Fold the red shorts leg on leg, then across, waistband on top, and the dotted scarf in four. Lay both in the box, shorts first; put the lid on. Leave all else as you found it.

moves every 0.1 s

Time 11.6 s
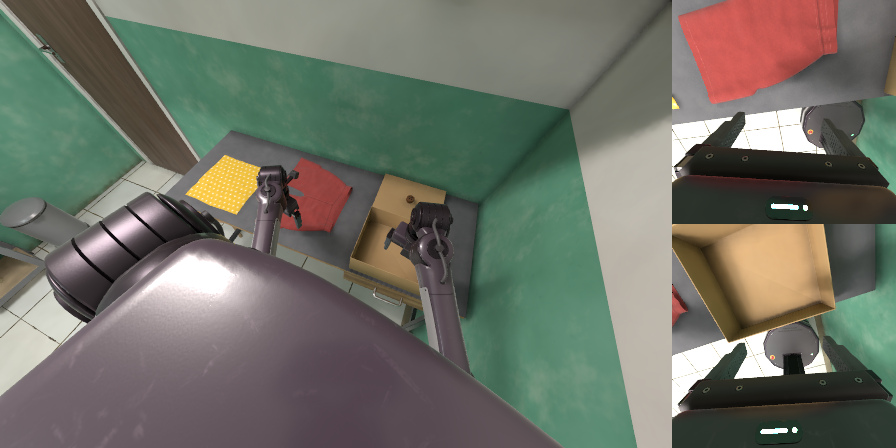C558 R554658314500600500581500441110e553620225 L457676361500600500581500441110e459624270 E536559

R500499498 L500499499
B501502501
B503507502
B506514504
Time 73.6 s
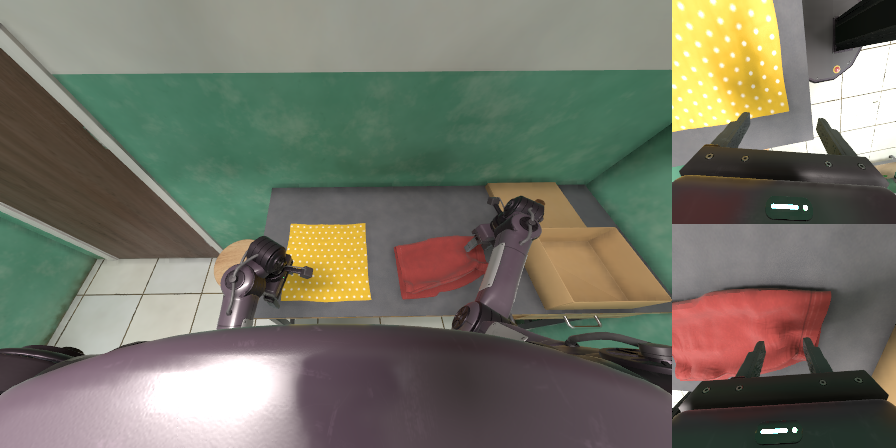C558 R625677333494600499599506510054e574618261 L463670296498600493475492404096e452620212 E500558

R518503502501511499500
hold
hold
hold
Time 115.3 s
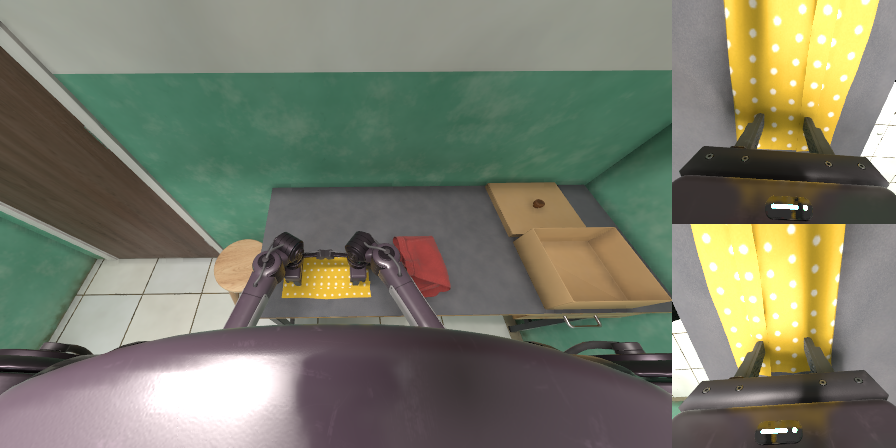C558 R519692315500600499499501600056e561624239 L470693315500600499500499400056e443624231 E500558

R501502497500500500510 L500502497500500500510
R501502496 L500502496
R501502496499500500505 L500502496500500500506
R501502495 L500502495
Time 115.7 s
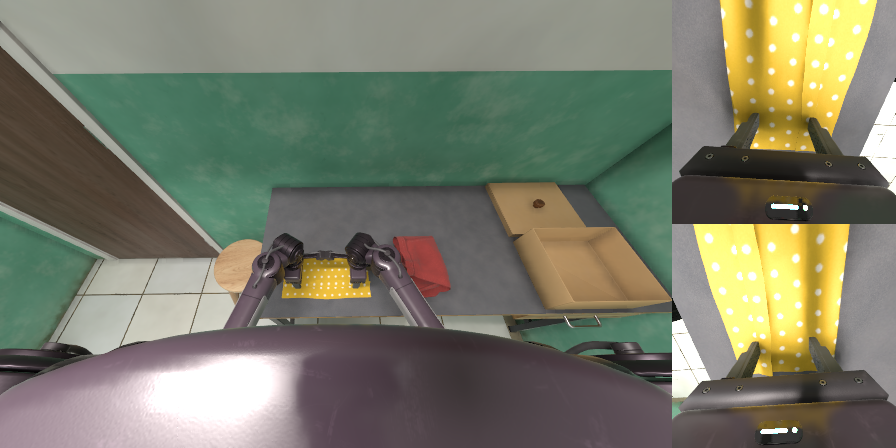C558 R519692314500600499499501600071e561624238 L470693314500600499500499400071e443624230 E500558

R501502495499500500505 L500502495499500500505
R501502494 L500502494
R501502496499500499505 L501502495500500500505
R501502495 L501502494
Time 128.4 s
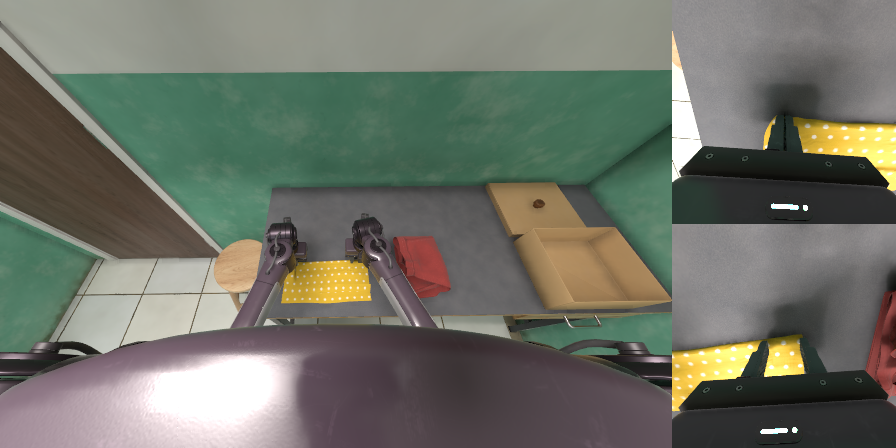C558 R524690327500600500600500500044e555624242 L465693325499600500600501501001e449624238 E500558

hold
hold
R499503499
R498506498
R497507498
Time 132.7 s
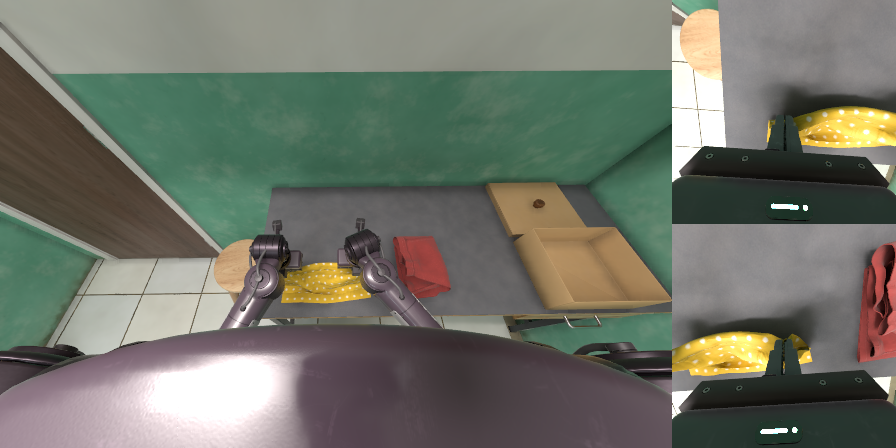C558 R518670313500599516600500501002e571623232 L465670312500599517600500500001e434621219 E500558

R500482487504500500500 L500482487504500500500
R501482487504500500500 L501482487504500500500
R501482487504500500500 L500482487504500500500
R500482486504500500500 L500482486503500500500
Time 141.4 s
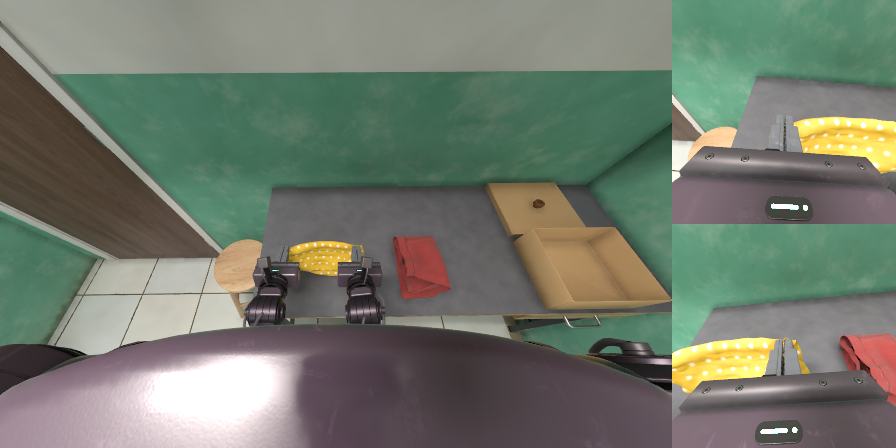C558 R518652322500542591600500500002e588618241 L465652321499542591600501501001e425610197 E500558

R500512507498500500500e496503489 L500511507498500500500
R500513509495500500500e496503492 L500513509495500500500
R500513511494500500500e497502498 L500513511494500499500
R500512513494500500500 L500513512494500500500
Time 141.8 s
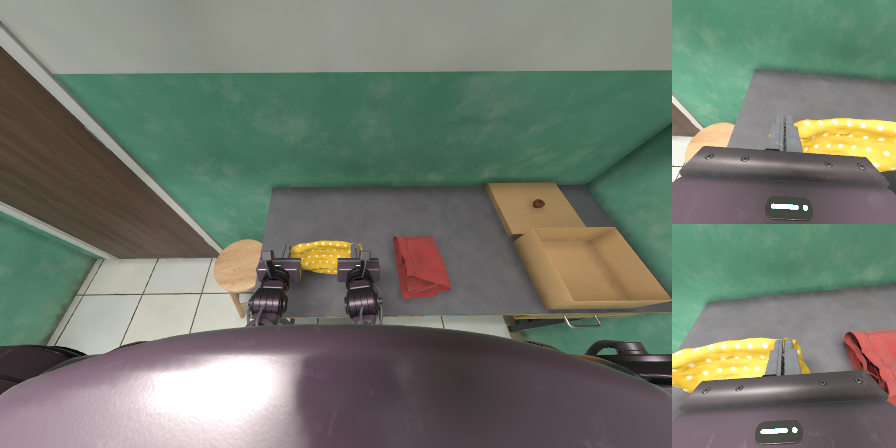C558 R517658327500548588600500500002e586619238 L465658326500548588600500501001e426613201 E500558

R500512514495500500500 L500512514495500500500
R501512514495500500500 L500512515495500500500
R500512514494499500500 L500512515494500500500
R500512515493499500500 L501512515493500500500
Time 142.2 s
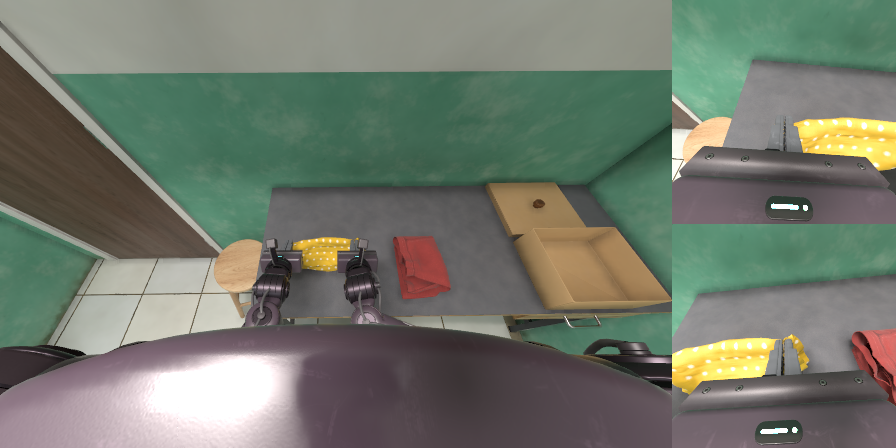C558 R517664333500555584600500500002e585619241 L465664333499555584600500501001e429617208 E500558

R500513515491500500500 L500513514491500500500
R500514514488500500500 L500515514488500500500
R500514515486500500500 L500515515486500500500
R500514516486500500500 L500514515485500500500
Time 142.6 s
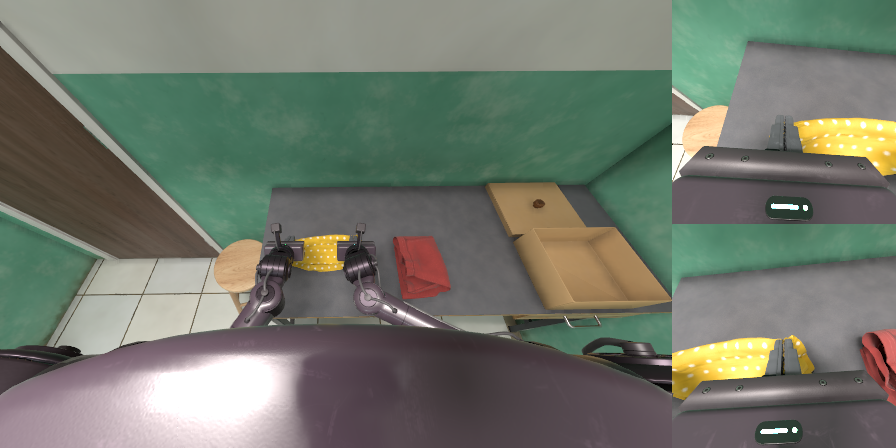C558 R517670340500569573600500500002e582620245 L465671340499568573600500501001e433621218 E500558

R500515515486500500500 L500514515486500500500
R500514514486500500500 L500514515486500500500
R500513514486500500500 L500513514486500500500
R500512513486500501500 L500512512486500499500
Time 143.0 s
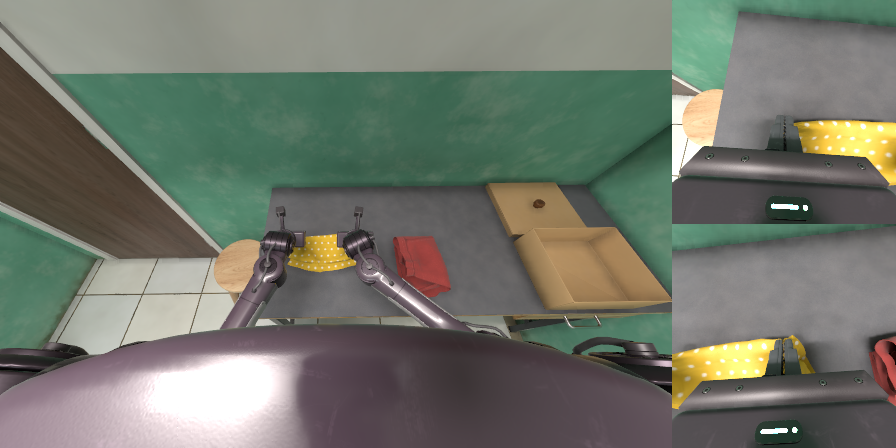C558 R517677347501583556600499500002e574622247 L465677347499583556600501501001e439624230 E500558

R500512511486500501500 L500512511486500499500
R500512510486500500500 L500512511486500500500
R500511510486500499500 L500511510486500500500
R500510510486500500500 L500510510486500500500
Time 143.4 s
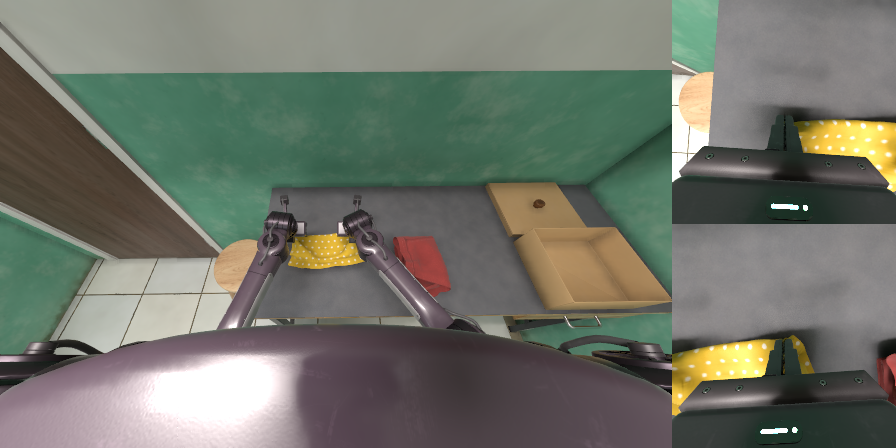C558 R517683352500593537600500500002e561622253 L464683352500593537600500501001e445624243 E500558

R500510509486500500500 L500510509486500500500
R500510508486500500500 L500510508486500500500
R500509507486500500500 L501509507486500500500
R500508506487500500500 L500508506487500500500
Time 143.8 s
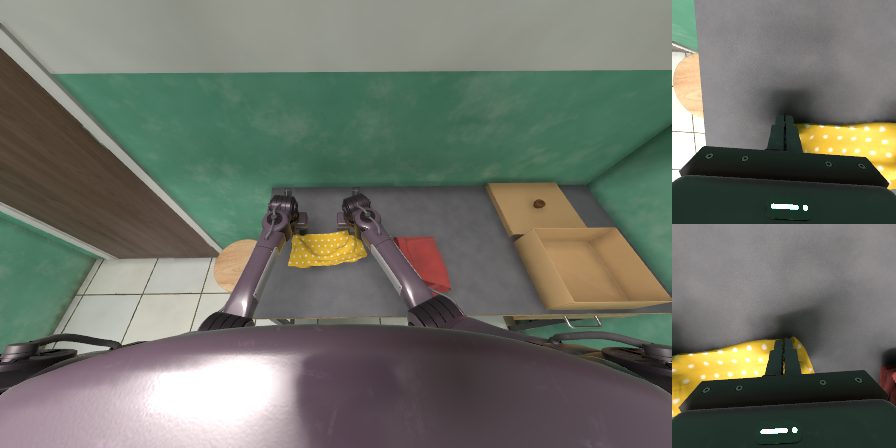C558 R518688356500599516600500500002e551618264 L465688356500599516600500501001e450620258 E500558

R500504503492500500500 L500504503492500500500
hold
hold
hold
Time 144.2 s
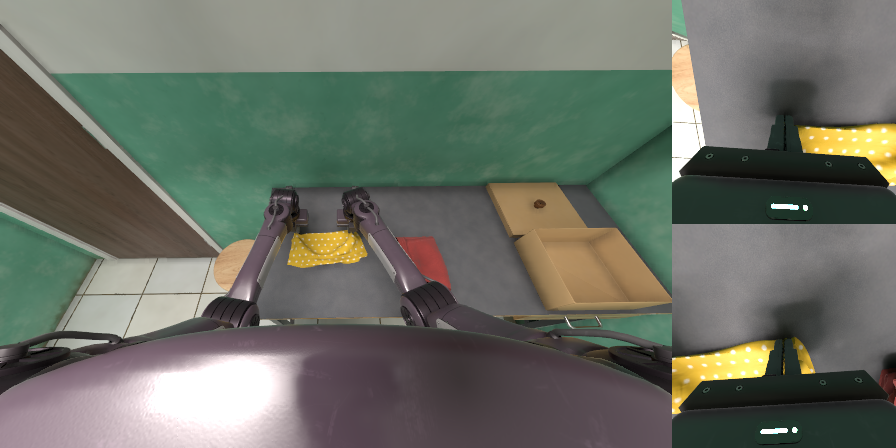C558 R517689357500600508600500500002e548615268 L465689357500600509600500501001e451618263 E500558

hold
hold
L500500501
R500499500
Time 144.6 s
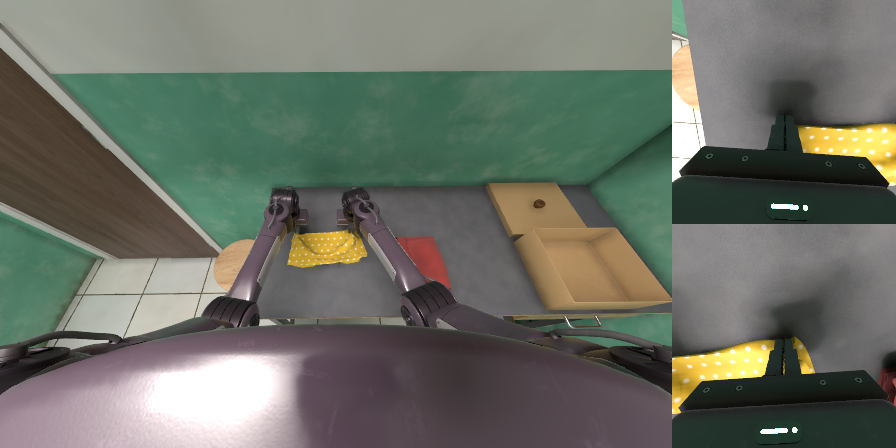C558 R517689357500600509600500500002e548615269 L464689357500600509600500501001e451618263 E500558

L501499499
hold
hold
R501499499
R501495495504500500500 L500495495504500500500
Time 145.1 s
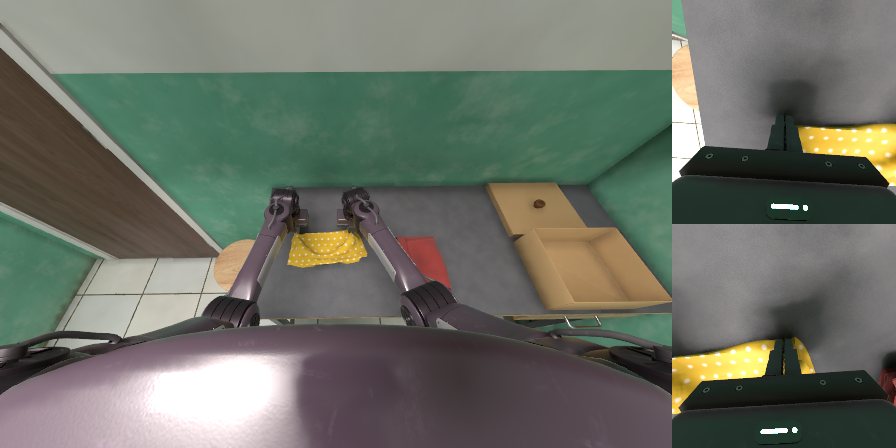C558 R517689357500600509600500500002e548615269 L465689357500600509600500501001e451618264 E500558

R502487488511500500500e520514474 L500487487511500500500
R502482480516500500500 L499482480516500500500
R501479477517500500500 L500479478517500500500
R500480479517500500500 L500479479517500500500
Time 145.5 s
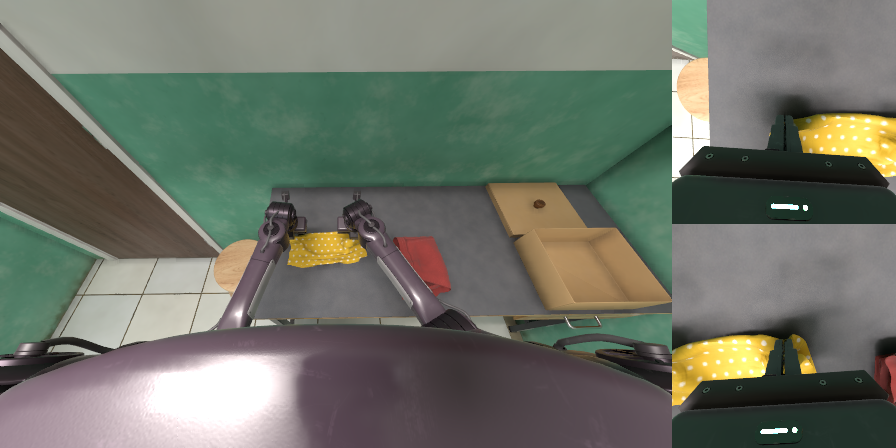C558 R518682351500596529600500500002e560621255 L464682350500596529600500500001e447623246 E500558

R500481481517500500500 L500480481517500501500
R500481481517500500500 L500481481517500501500
R499479480517499500500 L501480480517500500500
R499479479516499500500 L501479478516500499500e472492466
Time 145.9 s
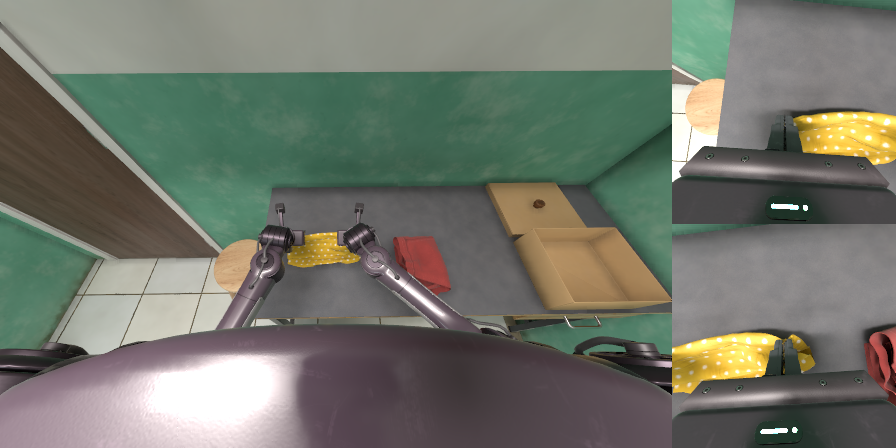C558 R517673342500585553600500500002e579620248 L465674342500585553600500500001e436623227 E500558

R500479478515500500500 L501478477515500500500e473490470
R500478478514500500500 L500478478514500500500e477489473
R500478478513500500500e517488516 L500478478513500500500
R500478477512500500500 L500478478513500500500
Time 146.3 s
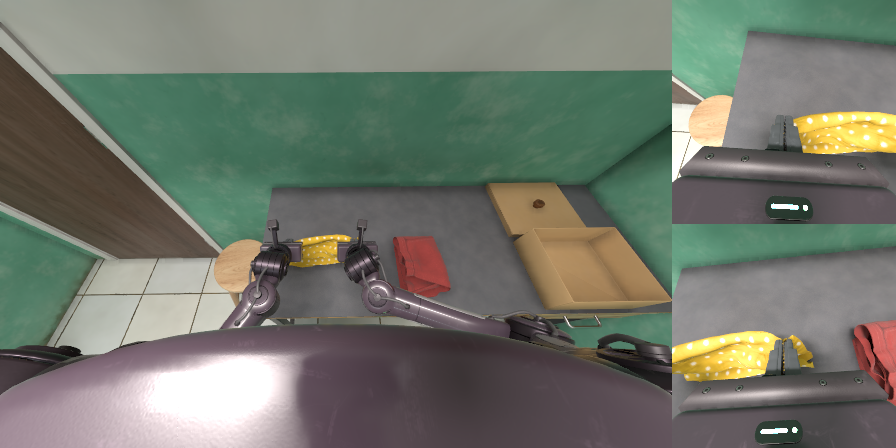C558 R517664333499572570600500501002e592614254 L465664332500572570600500500001e425618215 E500558

R500478476513501500500 L500478477513500500500
R501479477513501500500e494504498 L500479476513500501500
R500481477513501500500e491510480 L500480476513499501500
R500482475512501500500e491512468 L500482476512499500500
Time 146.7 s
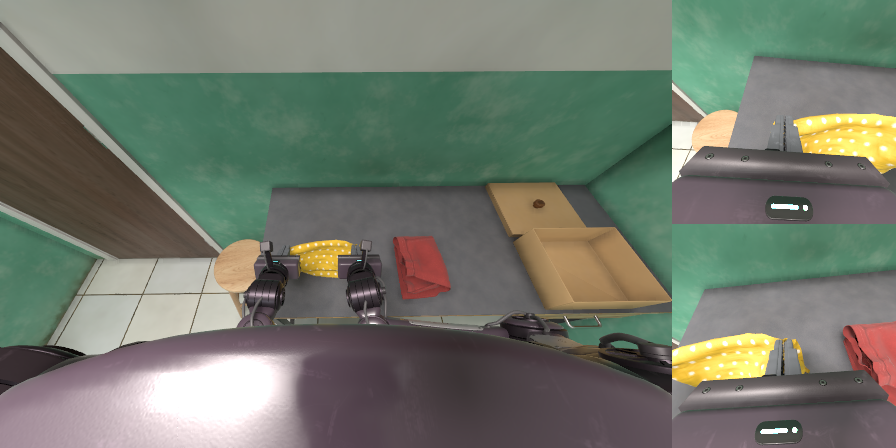C558 R518656324499559581600500501002e591615252 L465656324500559581600500500001e419611203 E500558

R501484474509501499500e493511464 L500484475509500500500
R501486474506500500500e495508463 L500486474506500500500
R500487474506500500500e497504462 L500488474505500500500
R500488474506500500500e497501461 L501489474505500500500
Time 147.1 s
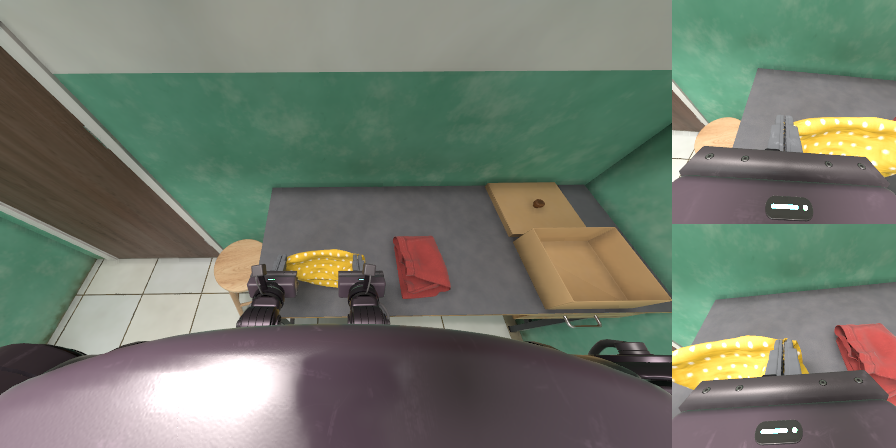C558 R518648312500548588600500501002e589618236 L465648311500547588600500500001e415604195 E500558

R500489473505500500500e497499461 L501489473505500500500
R501492478504500500500e498498470 L500492479504500500500
Re499498486 L500496490
R500499499501500500500
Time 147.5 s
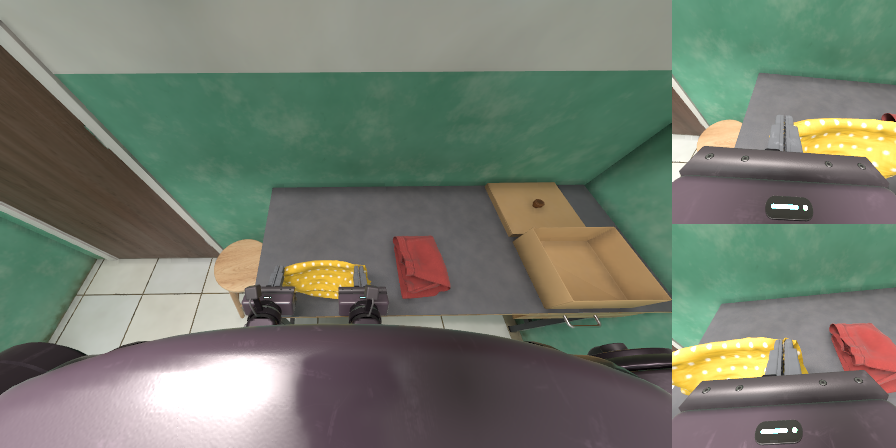C558 R518645304500543591600500501002e588617225 L465645304500542591600500500001e412598191 E500558

hold
hold
R500500499
hold
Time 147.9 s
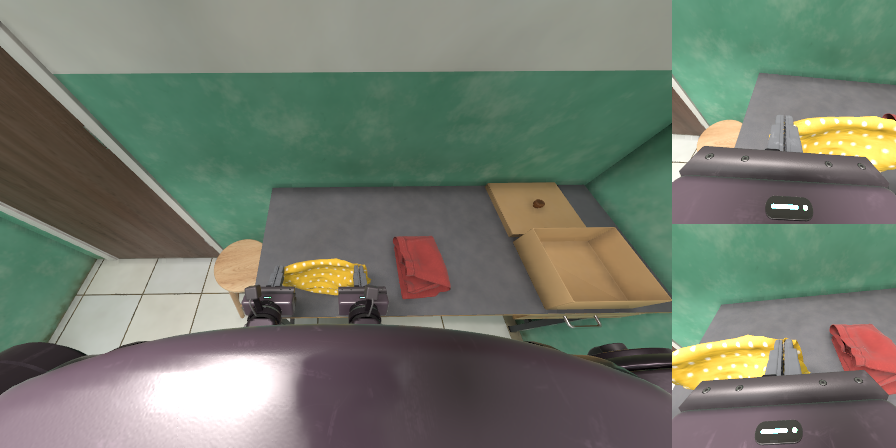C558 R518645303500542591600500500002e588617224 L465645303500543590600500500001e412598190 E500558

R500500498 L501500498
R500500498
hold
hold
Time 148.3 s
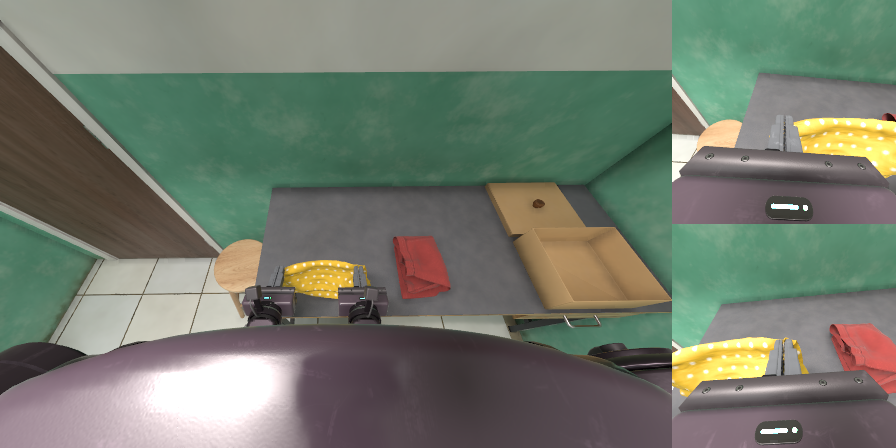C558 R518645303500542591600500501002e588617224 L465645303500543590600500500001e412598190 E500558

hold
hold
hold
hold
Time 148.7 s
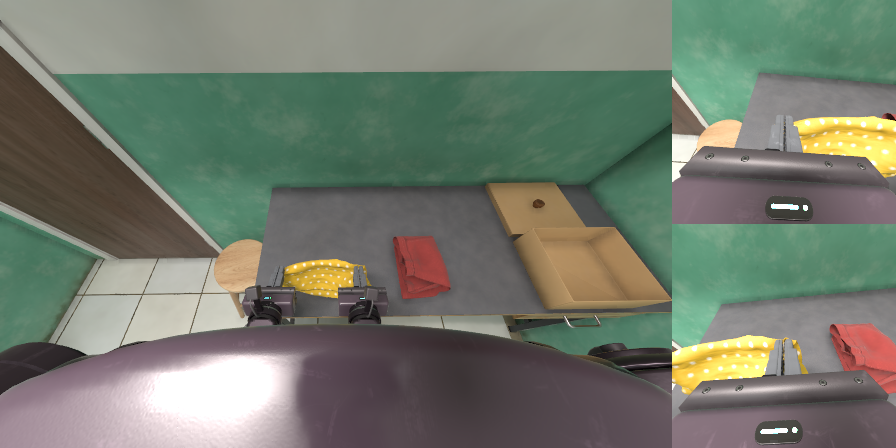C558 R518645303500542591600500501002e588617224 L465645303500543590600500500001e413598190 E500558

hold
hold
hold
hold
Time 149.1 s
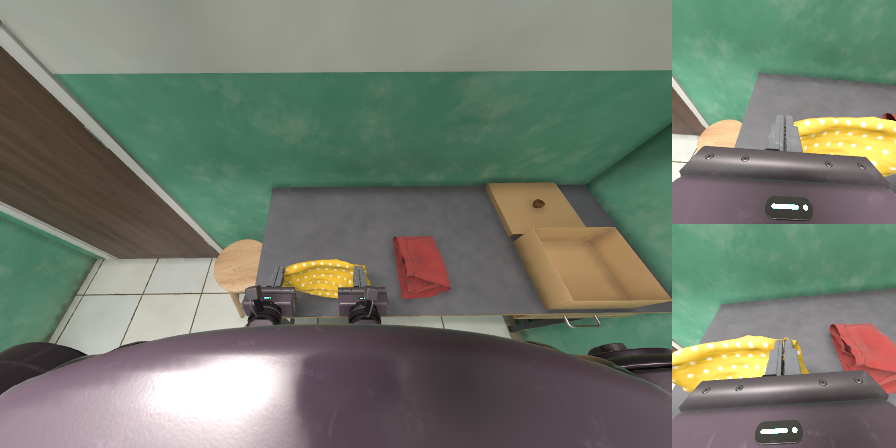C558 R518645303500542591600500501002e588617224 L465645303500543590600500500001e413598190 E500558

hold
hold
hold
hold
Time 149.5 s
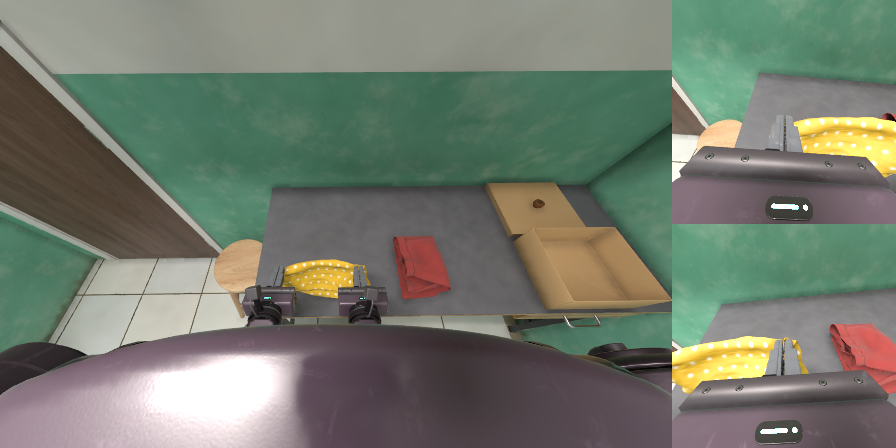C558 R518645303500542591600500501002e588617224 L465645303500543590600500500001e413598190 E500558

hold
hold
R501502506e499500497 L500502506
R502504513e498499494 L499504513
